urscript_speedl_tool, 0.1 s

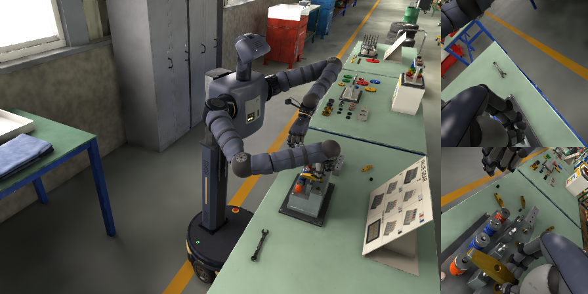R 428 777 1043, 0 100 0, 38 0 93, 12, tips 15 33 124, 23 61 126, 6 59 125, -10 43 56, -22 42 51. L 361 764 1273, 0 100 1, 56 0 83, 0, tips 15 -43 124, 24 -52 125, 6 -51 125, -10 -41 60, -21 -40 55. Base. Camera 1823, 1 53 85, 100 -3 0

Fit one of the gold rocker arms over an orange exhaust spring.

speedl(in_tool([-0.001, 0.003, 0.025, -0.15, 0.09, 0.09]), a=5) # right
rq_move(254) # right
set_thumb([0.000, 0.000, 0.000]) # right
set_index([0.000, 0.000, 0.000]) # right
set_middle([0.000, 0.000, 0.000]) # right
set_ring([0.000, 0.000, 0.000]) # right
set_little([0.000, 0.000, 0.000]) # right
speedl(in_tool([0.000, 0.000, 0.000, 0.00, 0.00, 0.00]), a=5) # left
rq_move(255) # left
set_thumb([0.000, 0.000, 0.000]) # left
set_index([0.000, 0.000, 0.000]) # left
set_middle([0.000, 0.000, 0.000]) # left
set_ring([0.000, 0.000, 0.000]) # left
set_little([0.000, 0.000, 0.000]) # left
set_base([0.000, 0.000, 0.00])
